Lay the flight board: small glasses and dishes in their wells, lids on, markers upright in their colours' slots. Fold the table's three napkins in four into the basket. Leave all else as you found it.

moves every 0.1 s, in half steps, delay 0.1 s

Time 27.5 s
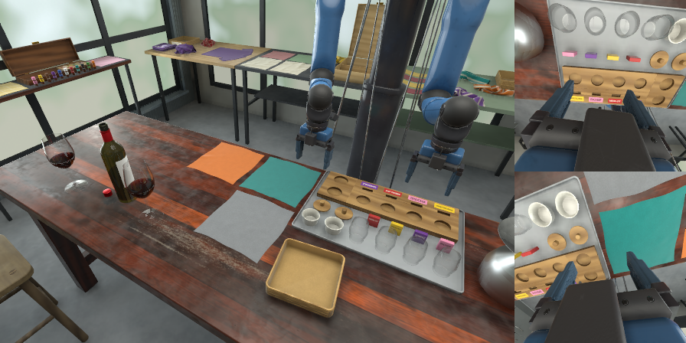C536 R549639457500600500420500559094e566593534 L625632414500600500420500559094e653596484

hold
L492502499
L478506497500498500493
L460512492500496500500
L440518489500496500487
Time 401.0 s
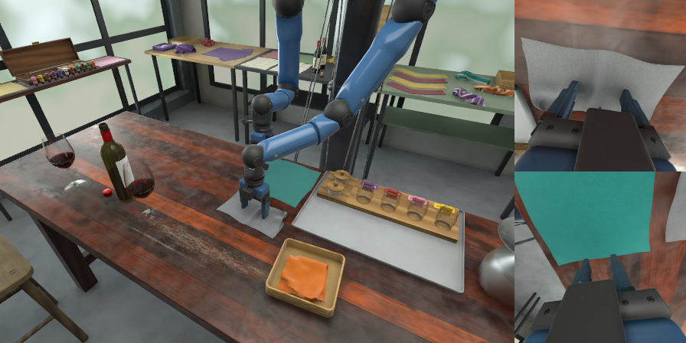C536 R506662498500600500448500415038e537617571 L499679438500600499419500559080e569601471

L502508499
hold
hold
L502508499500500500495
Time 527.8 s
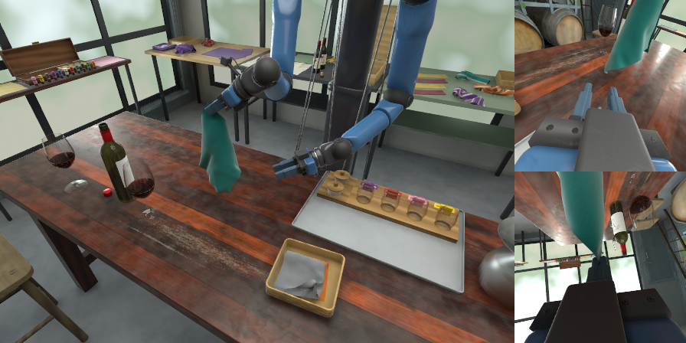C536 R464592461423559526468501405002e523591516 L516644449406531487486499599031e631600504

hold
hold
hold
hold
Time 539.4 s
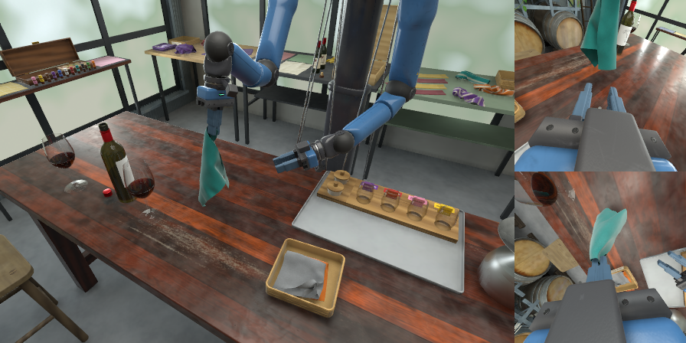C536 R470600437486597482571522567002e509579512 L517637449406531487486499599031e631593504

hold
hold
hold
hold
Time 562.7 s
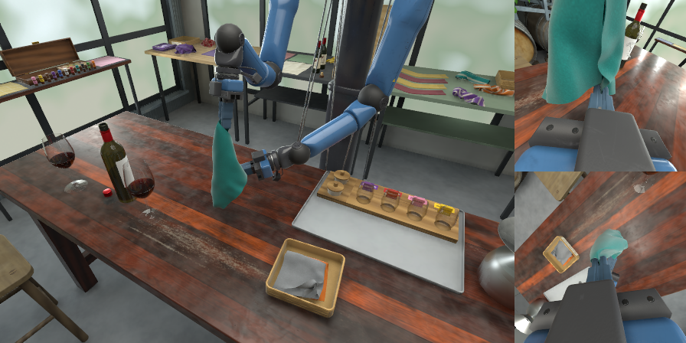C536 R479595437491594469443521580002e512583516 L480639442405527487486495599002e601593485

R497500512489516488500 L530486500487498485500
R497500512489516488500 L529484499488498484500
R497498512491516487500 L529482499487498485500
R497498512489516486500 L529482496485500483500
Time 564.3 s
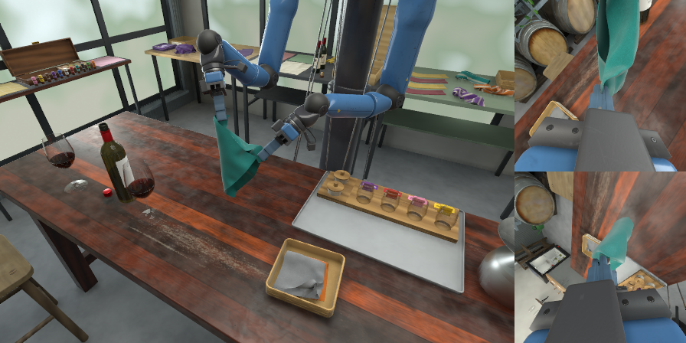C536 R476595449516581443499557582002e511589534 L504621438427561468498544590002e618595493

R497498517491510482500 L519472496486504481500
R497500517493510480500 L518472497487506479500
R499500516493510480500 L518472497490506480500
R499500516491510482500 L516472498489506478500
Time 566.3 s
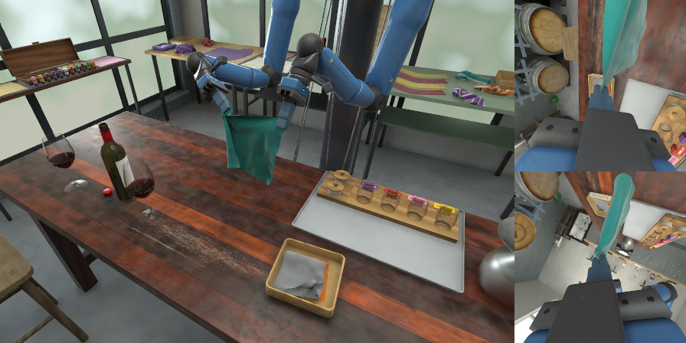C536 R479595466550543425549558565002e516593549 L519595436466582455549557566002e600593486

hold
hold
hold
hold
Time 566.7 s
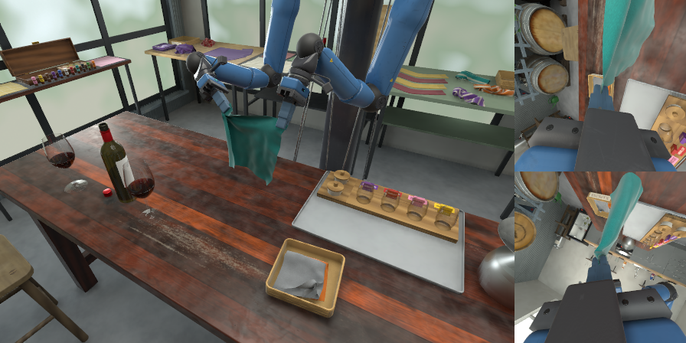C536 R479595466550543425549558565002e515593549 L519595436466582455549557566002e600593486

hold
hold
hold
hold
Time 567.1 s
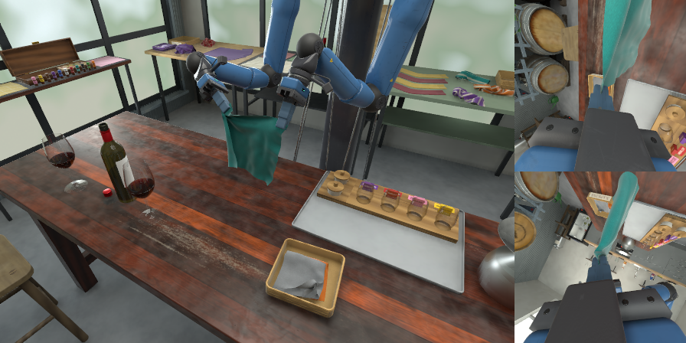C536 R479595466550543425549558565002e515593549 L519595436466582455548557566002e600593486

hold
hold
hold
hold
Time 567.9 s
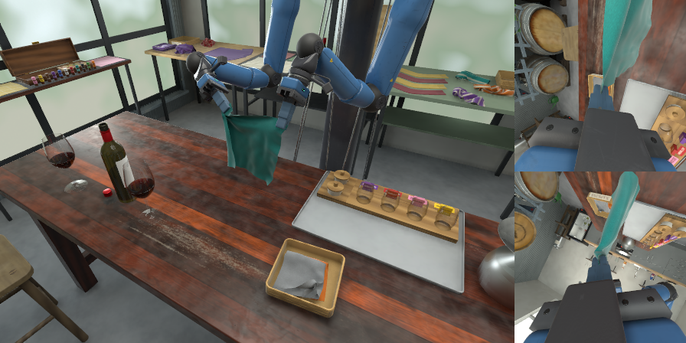C536 R479595466550543425549558565002e515593549 L519595436466582455548557566002e600593486

hold
hold
hold
hold
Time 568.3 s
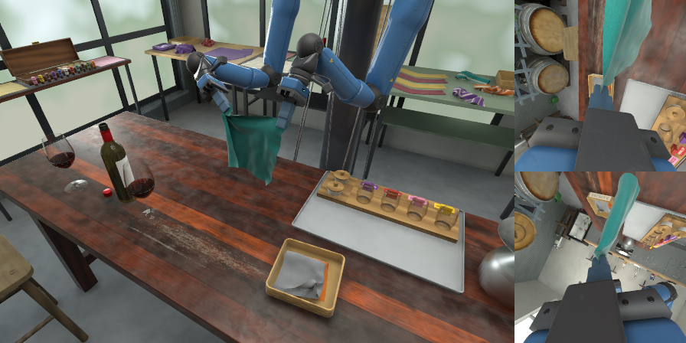C536 R479595466550543425549558565002e515593549 L519595436466582455548557566002e600593486

hold
R500502500498496491500 L500500500502500499500
R500504500497490482500 L502500499503500498500
R498504501496488478500 L502500499503500498500
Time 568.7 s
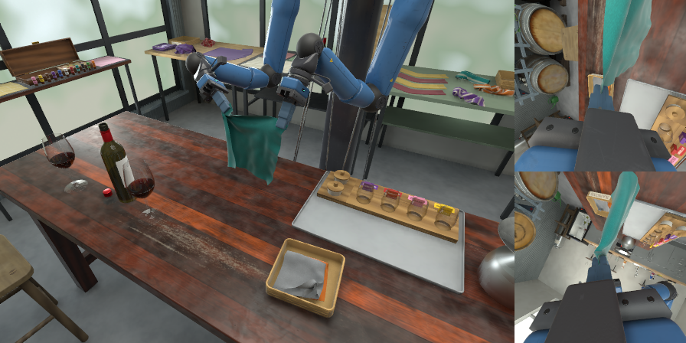C536 R479595466552542425550557566002e515593548 L519595436466583455549556567002e600593486

R498506501498490477500 L502500499505500496500
R498506501498490477500 L502500499505500496500
R500504503496490478500 L502498499505500496500
R500502503496490478500
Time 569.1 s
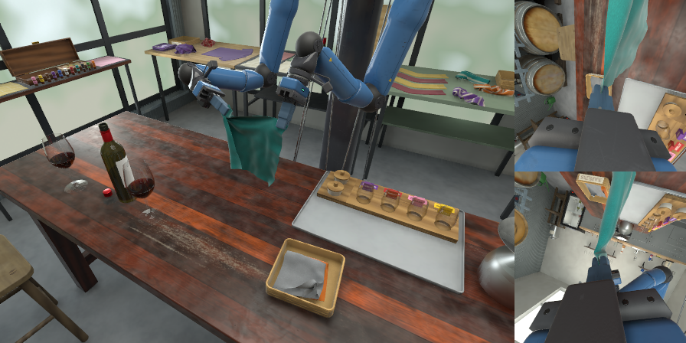C536 R479596466564530429553549569002e510592546 L519595436468585458550553568002e598592485

R498502501498490477500 L502498499503500498500
R498504501498490477500 L502500499505500496500
R498504501496490478500 L502500499505500496500
R498504501497490480500 L502500499505500496500
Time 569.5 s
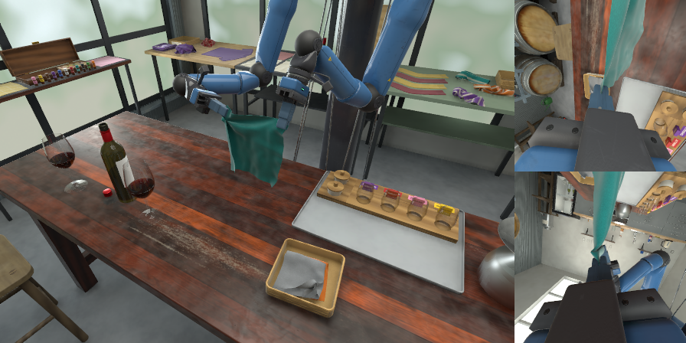C536 R478597466574516434556541572002e505590543 L519595436470587460551550570002e596592484

R498502501497490480500
R498502501498494487500 L503500500502500499500
hold
hold
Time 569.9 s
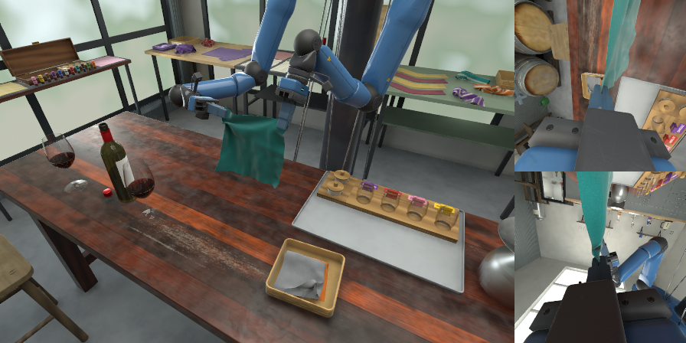C536 R478598467579503439556535575002e501588541 L520595435471588463552547571002e595591483

L500498500
L500498500
hold
hold
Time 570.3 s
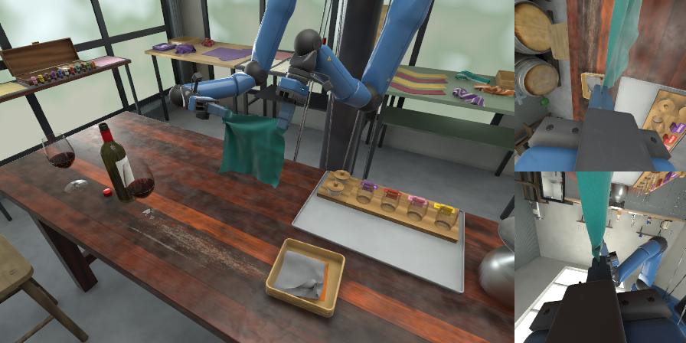C536 R478598467579503439556535575002e501588541 L520595436471588463552547571002e595591483

hold
hold
hold
hold
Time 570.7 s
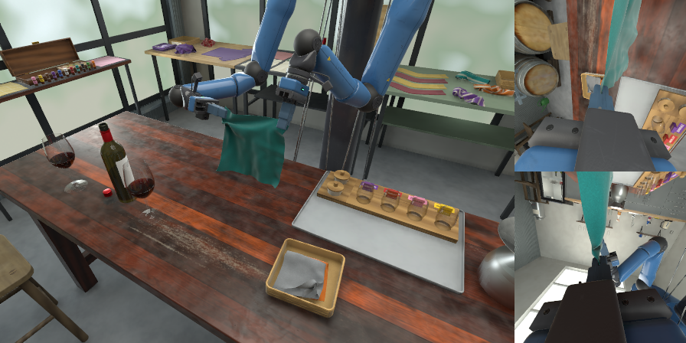C536 R478598467579503439556535575002e501588541 L520595435471588463552547571002e595591483

hold
hold
hold
hold
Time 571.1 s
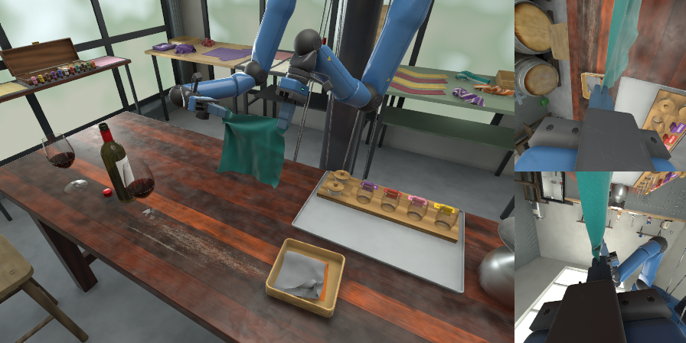C536 R478598467579503439556535575002e501588541 L520595435471588463552547571002e595591483

hold
hold
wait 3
R490498493 L490498493
R479498485500500503500 L479498485
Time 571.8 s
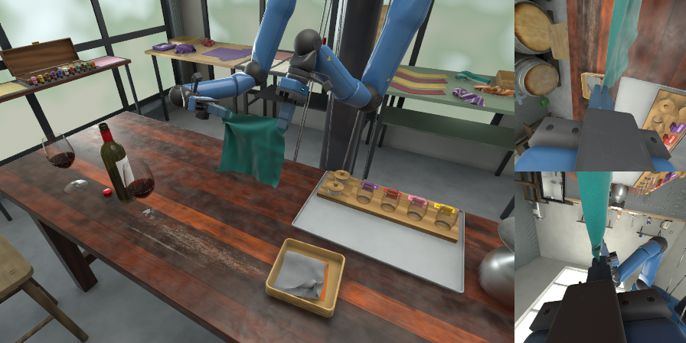C536 R478598467579503439556535575002e501588541 L520595435471588463552547571002e595591483

R471498481501500504500 L474498482
R469500481501502504500 L472498479
R469498481 L472498479
R471498481498502504500 L473498480
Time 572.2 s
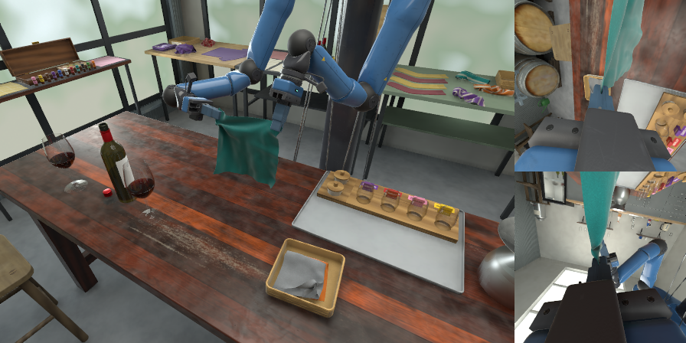C536 R472597463579505439556536575002e495585538 L514595432471588463552547571002e590590481

R471498481499500506500 L471496481
R471496481501500504500 L471496481500500500500
R470496480501502504500 L473498480
R470498480499502506500 L472498479
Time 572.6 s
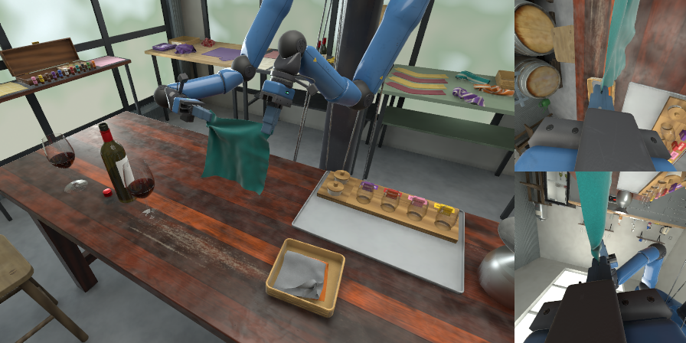C536 R466597458579507438555538574002e488580533 L508594427472588463552547571002e584587477

R469498481 L472496479
R470498483500502503500 L473496480
R473498483501502504500 L474496482
R477498485501502504500 L478498484
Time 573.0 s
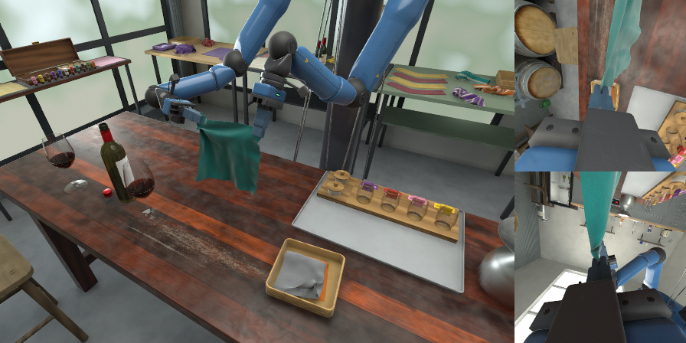C536 R459597454578508438555540573002e482575529 L501594422472588463552547571002e579584474

R487498492 L488498491
R496500498
L501498502
hold
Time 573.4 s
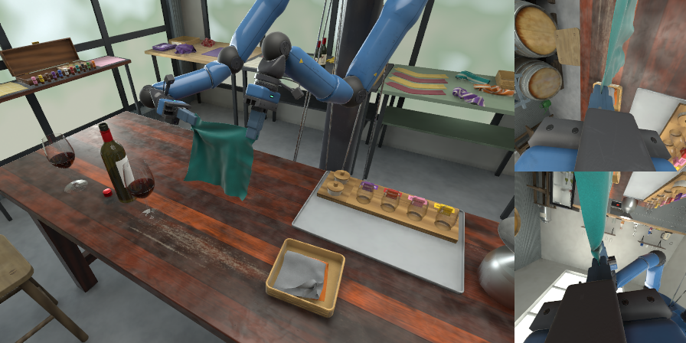C536 R456597452577510437555541573002e478571527 L498594420472588463552547571002e577582473

hold
hold
hold
R500504500 L500504500
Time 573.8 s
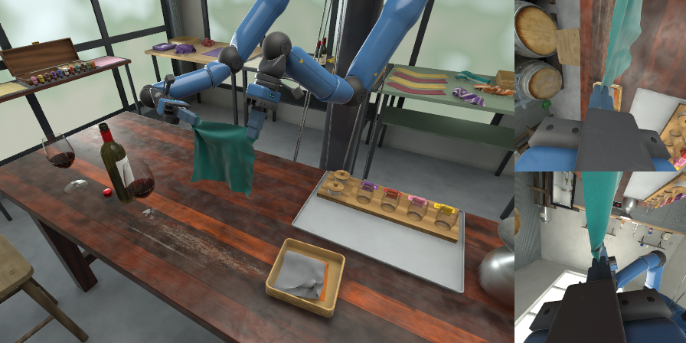C536 R456596452577510437555541573002e478571527 L498594420472588463552547571002e577582473

R501518502e500516500 L500518500e500518500
R501534502e499534498 L503534500e500534500
R498546501e497538500 L503544500e503544500
R497546500e496536498 L500546500e503542500
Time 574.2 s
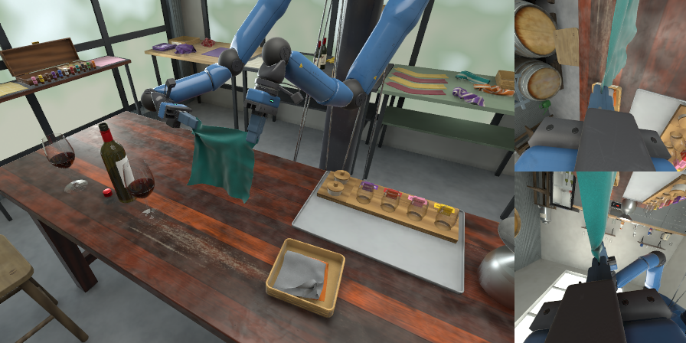C536 R456601452577510437555541573002e478575527 L498598420472588463552547571002e577586473

R498540501e497538500 L499542498e500540500
R500538500e500538500 L500538500e500540500
R500538500e499538498 L501538502e500540500
R501538502e499540498 L503538500e500540500
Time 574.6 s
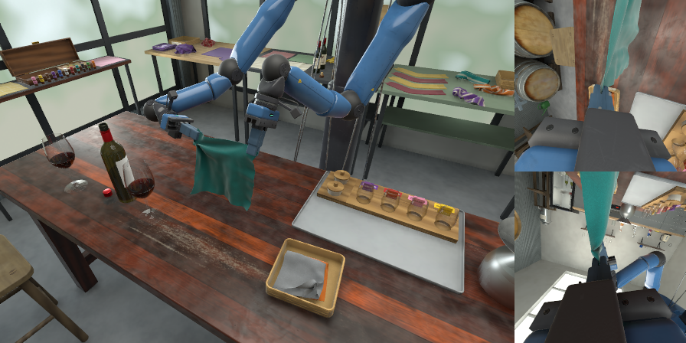C536 R456611452577510437555541573002e478583527 L498608420472588463552547571002e577595473

R501536502e500540500 L502536499e499540498
R500530500e501542502 L500530500e496536498
R498518501e502536503 L500518500e493530498
hold
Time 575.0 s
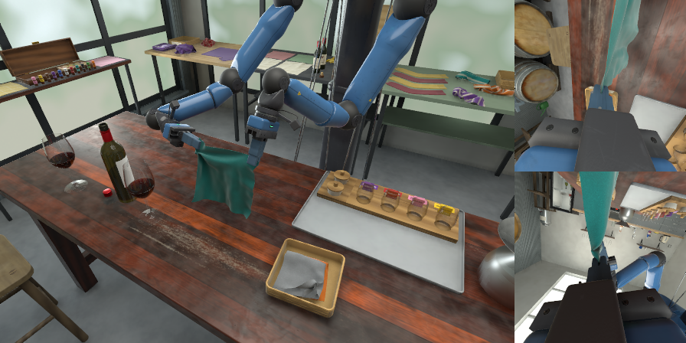C536 R456619452577510437555541573002e478592527 L498616420472588463552547571002e577604473

hold
hold
hold
hold
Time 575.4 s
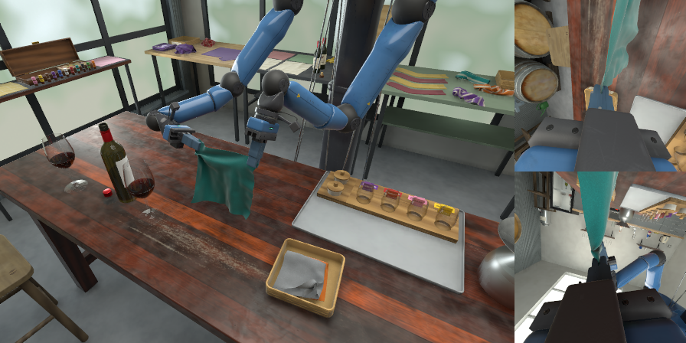C536 R456619452577510437555541573002e478594527 L498617420472588463552547571002e577605473

hold
hold
R500500500
hold
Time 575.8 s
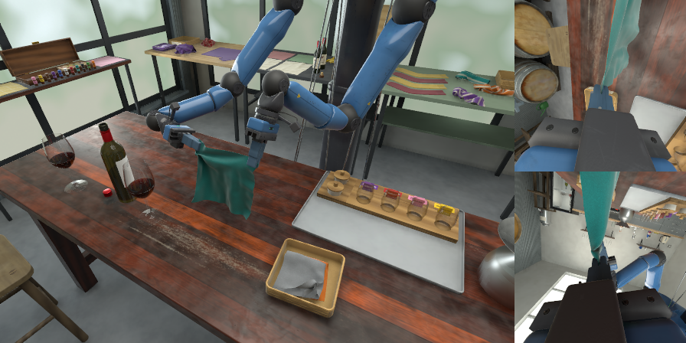C536 R456619452577510437555541573002e478594527 L498617420472588463552547571002e577605473

hold
hold
hold
R506506508 L507506510
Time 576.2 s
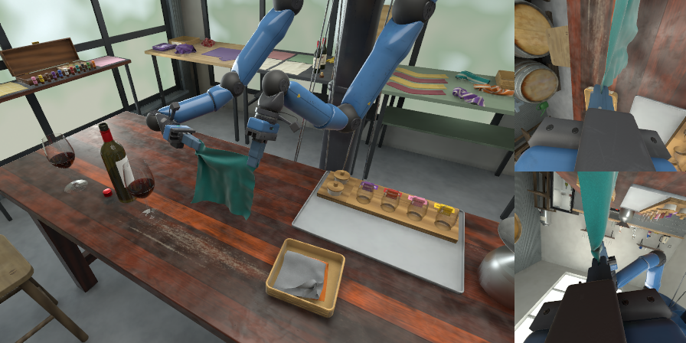C536 R456619452577510437555541573002e478594527 L498617420472588463552547571002e577605473

R513510518500500503500 L514512519
R518514524 L519516523
R519516526500502503500 L522520526
R520518527501502504500 L522522526
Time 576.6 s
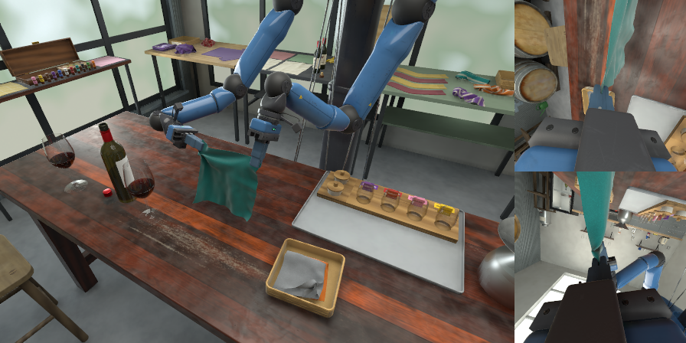C536 R458621455577511437554542573002e482598530 L501619423472588463552547571002e580608475

R519518529501502504500 L520524527
R517520527 L519524526
R518522524501500502500 L521524525
R518522524501502504500 L519524523498500501500
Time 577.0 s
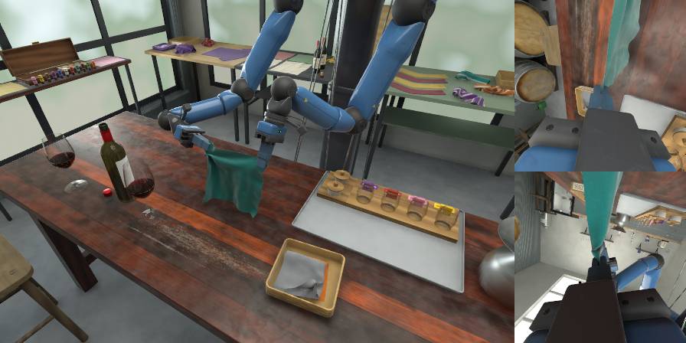C536 R463626461575513436554543572002e488604535 L505625429471588463552547571002e586611479

R518524524 L518526524
R518524524500500503500 L519526526498500501500
R517522523501500504500 L521526525
R517522523 L519526523498500501500
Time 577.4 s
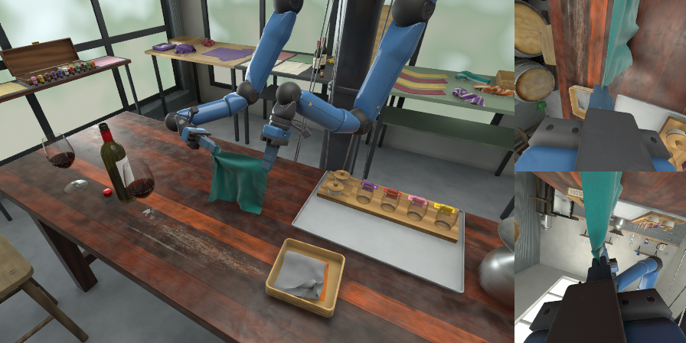C536 R467631466575515435554544572002e493607539 L509630435471588462552548571002e593614484

R518524524501502502500 L518524524
R517524523501502504500 L518526524498500501500
R517524523 L519526523
R517524523500502503500 L519526523498500501500
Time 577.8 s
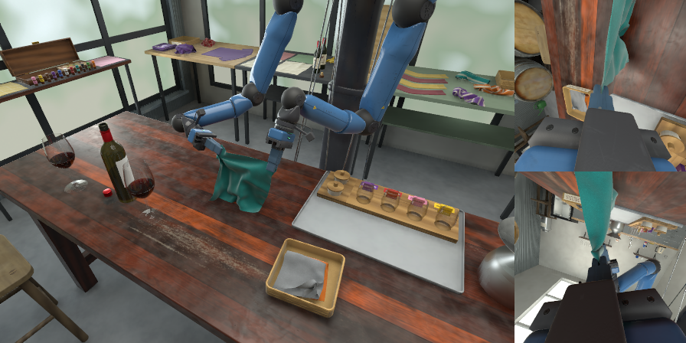C536 R470636471573517434553545572002e498610543 L513636440470587461551549570002e600616487

R517524523501502504500 L517528523
R517526523504502505500 L517528523498500501500
R517526523504502505500 L518526521497500502500
R517526523504504505500 L518528521
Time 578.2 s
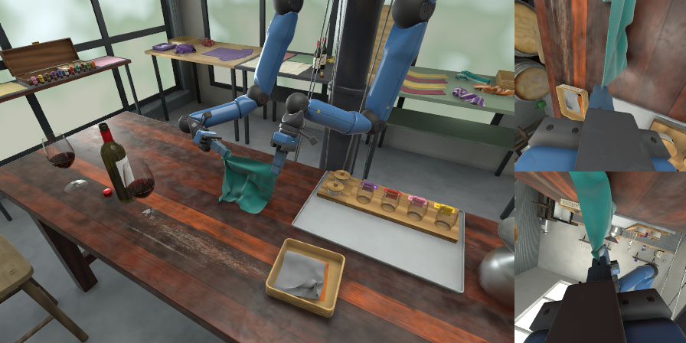C536 R474642476572520433553546571002e504613546 L517642445469586460551551570002e607617490

R517526523505504506500 L518528524498500501500
R517524523503504508500 L517528523497500502500
R517526523502504506500 L518528521
R514526522504502505500 L518528521498500501500
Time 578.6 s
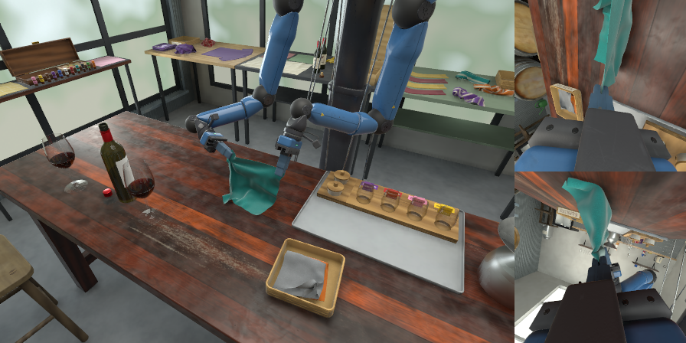C536 R478648481569525432553547571002e510615549 L520648450468585458550553568002e615618493

R514526522505502506500 L517528523
R517526523505504506500 L518528521497500502500
R517526523505504506500 L518528521
R517524523503504508500 L515528521497500502500
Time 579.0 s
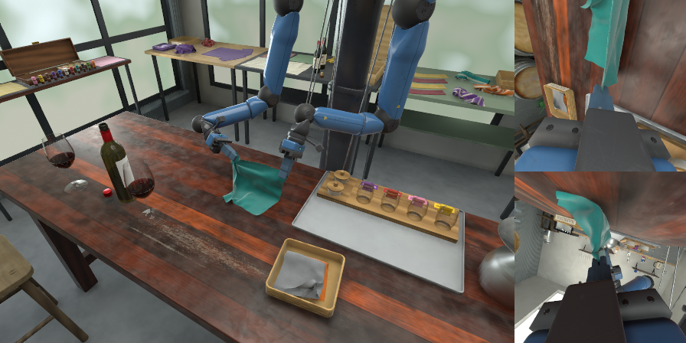C536 R481654486566530431553547571002e516616552 L524655455467584456549555567002e622618494

R517524523505504506500 L515528521
R517526523506506508500 L518528521498500501500
R515526521506506511500 L518528521497500502500
R515524521507508512500 L517528520497500502500
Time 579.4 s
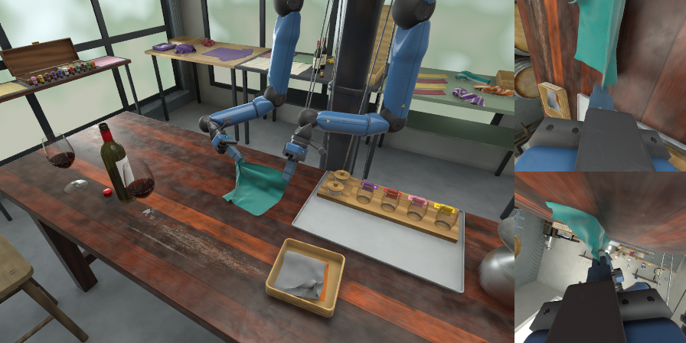C536 R485659491562536430553547571002e523618555 L528661460466582455549557566002e627617494

R517524523508508511500 L515530521497500502500
R518526524508508511500 L515530521497500502500
R515526524508508514500 L518530521
R517524523508508514500 L517530520498500501500
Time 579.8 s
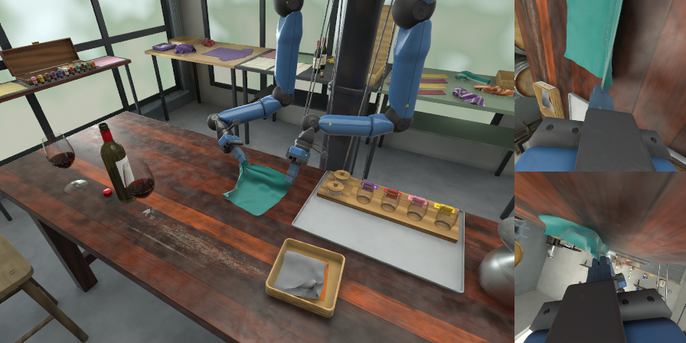C536 R489665496554545429553548570002e532618558 L531668465464580452547559565002e632617494

R517524523511508514500 L514528519497500502500
R513520521509508513500 L515526517
R510516517508508511500 L512522513
R507510510 L508512507
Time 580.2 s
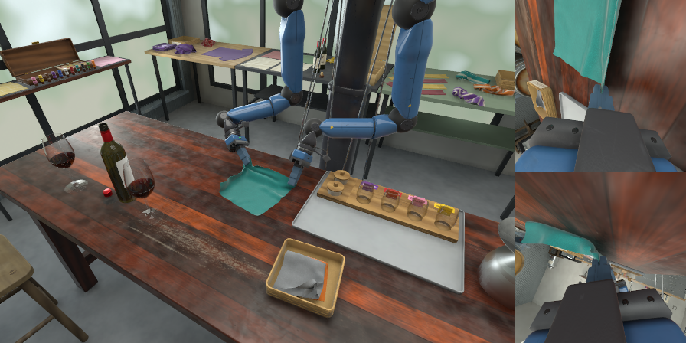C536 R492670500545555429552549570002e541617560 L535674469463579451547561564002e635616492

L502504503500500500500
hold
hold
hold
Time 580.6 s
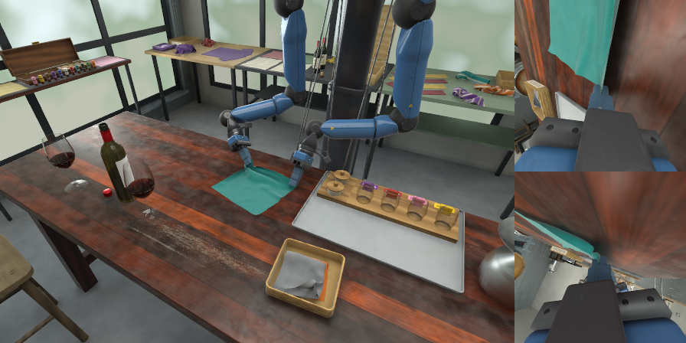C536 R493672502542557429552549570002e544617561 L535676470463579451547561564002e636616492

hold
R496496498501502502508 L500496497500500500508
R495496496501502502515 L496494495500500500515
R496496495500500500500 L495494494
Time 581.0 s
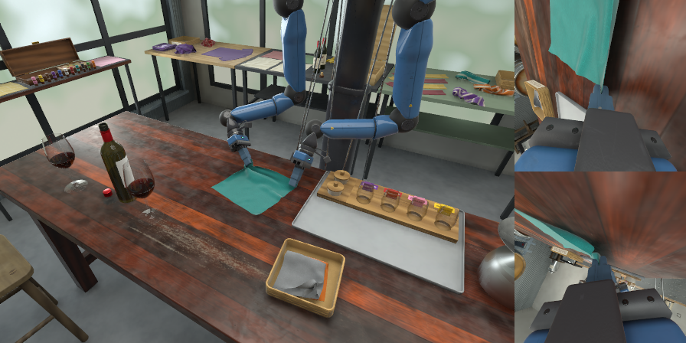C536 R493671501541558429552549570002e544617561 L535675470463579451547561564002e636616492

R495496494500500500522 L495494494500500500522
R495494494 L496494495
R496494495 L496494495
hold
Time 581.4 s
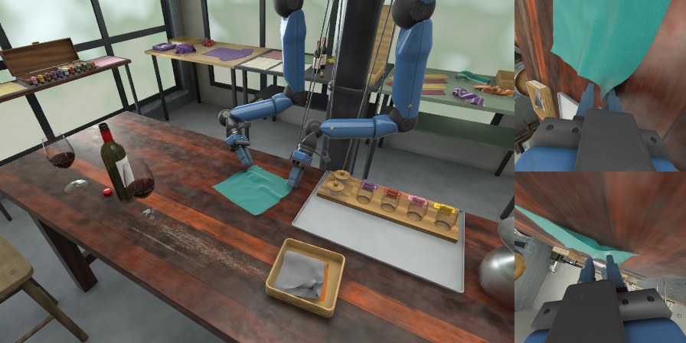C536 R492670500541558429552549570024e543617561 L534674468463579451547561564024e635616492

hold
R500500500
R498500501
R495494506 L505494506
R492488513 L508490511
R490486517 L511488514
